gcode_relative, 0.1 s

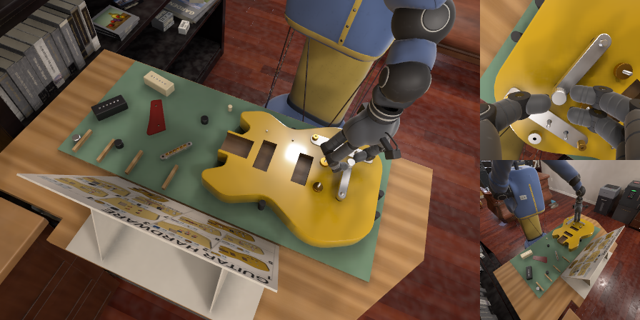R 650 271 81, 0 0 -100, 75 -66 0, 21, tips 0 -23 159, 15 21 160, -15 20 160. Base. Camera 1154 244 716, -47 -24 -85, -56 82 8

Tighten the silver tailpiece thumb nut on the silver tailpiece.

G91 G1 X0.6 Y-0.3 Z-0.1 A0.0 B0.0 C8.8 S21.0
